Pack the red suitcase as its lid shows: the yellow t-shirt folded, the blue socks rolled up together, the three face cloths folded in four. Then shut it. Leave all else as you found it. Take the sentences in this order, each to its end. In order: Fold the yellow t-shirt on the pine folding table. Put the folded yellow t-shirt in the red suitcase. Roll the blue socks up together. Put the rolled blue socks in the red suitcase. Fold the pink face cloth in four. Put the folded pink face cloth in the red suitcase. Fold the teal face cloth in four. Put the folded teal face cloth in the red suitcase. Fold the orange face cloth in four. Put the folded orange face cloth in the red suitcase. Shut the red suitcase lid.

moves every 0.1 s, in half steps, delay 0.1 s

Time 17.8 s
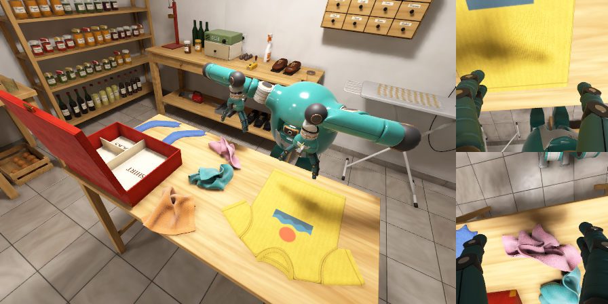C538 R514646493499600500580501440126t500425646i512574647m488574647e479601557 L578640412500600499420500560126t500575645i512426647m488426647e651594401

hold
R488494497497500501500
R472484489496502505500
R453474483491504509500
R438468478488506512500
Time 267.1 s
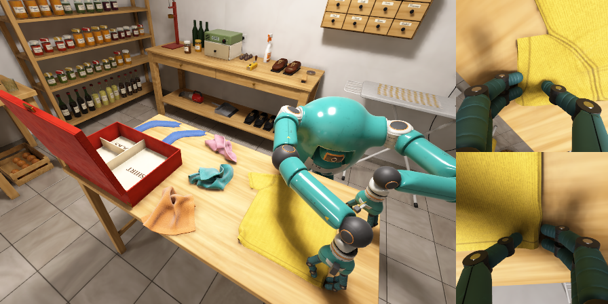C538 R583674320495600493586501450026t500478645i512520646m488521646e557617393 L633672372501600498453502588026t500522645i512479647m488479646e707621372

R495508502t500505500m500496500 L498506504t500496500m500503500
R495508502t500505500i500496500m500495500 L498506504t500496500i500504500m500504500
R495508502t500505500i500496500 L498506504t500496500i500504500m500504500
R495508502t500504500i500496500m500495500 L498506504t500496500i500504500
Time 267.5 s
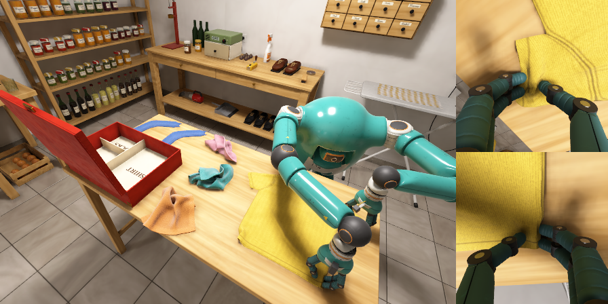C538 R582674321495600493586501450015t500484645i512517646m488515646e556617393 L632672373501600499453502588016t500517645i512485646m488483646e706621372

R495508502t500504500i500496500m500495500 L498506504t500496500i500504500m500504500
R495510502t500504500i500496500m500495500 L498506504t500496500i500504500m500504500
R495510502t500504500i500496500m500495500 L498508504t500496501i500504501
R494508504t500504500i500496500m500495500 Lt500496501i500504501m500504501
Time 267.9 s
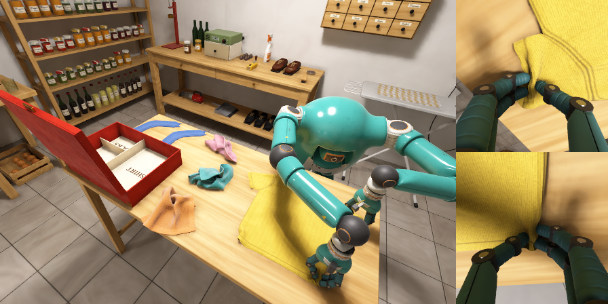C538 R581674321495600493586501450006t500488645i512513646m488510647e555617394 L632672373501600499453502588007t500512645i512489646m488487646e706621372

Rt500504500i500496500m500495500 L499506502t500496500i500504500
R495510502t500504501i500496501m500495500 L498508504t500495500i500505500m500505500
R495510502t500504500i500496500m500494499 L498508504t500500499i500506500m500506500
R494510504t500505500i500495500m500494499 L498506504t500501500m500506500
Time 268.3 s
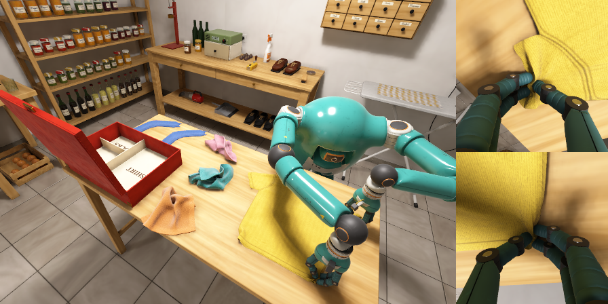C538 R580673322495600492586501450000t500492646i512510647m488506648e553617394 L632671374500600498453502588000t500509646i512493647m488491647e705621371

R494510504t500501500i500494500 L498506504i500501500m500506500
Rm500497499 L498508504i500500499m500507499
R495510502t500500499i500493499 Lt500494498i500506498m500505498
Ri500493499 L499506502t500484493i500514494m500512494
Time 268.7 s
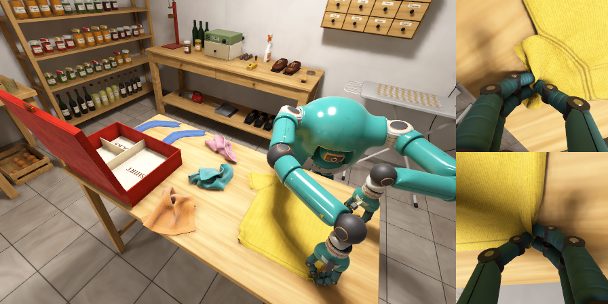C538 R580673322495600492586500450000t500492646i512507648m488506648e552617394 L631671375501600498453502588000t500511646i512494647m488495647e705621371

Rt500512495i500491496m500489495 Lt500476486i500521489m500518489
Rt500522489i500484492m500482491 Lt500473484i500522488m500521488
Rt500529482i500479487m500476486
R497508501
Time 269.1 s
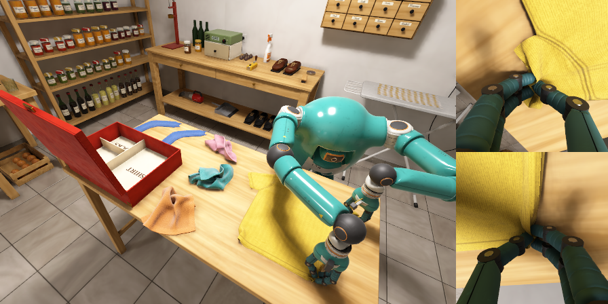C538 R580673322495600493586500450000t500493646i512505647m488505647e552617394 L631672375501600499453502588000t500509645i512496646m488496646e705621371

Ri500479488m500477487
Rt500527483
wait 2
R498504499 L497496501500498500500
R497500501 L495486502500496500500
R497496501 L489476504500494500500
R497492501 L486472507500492500500
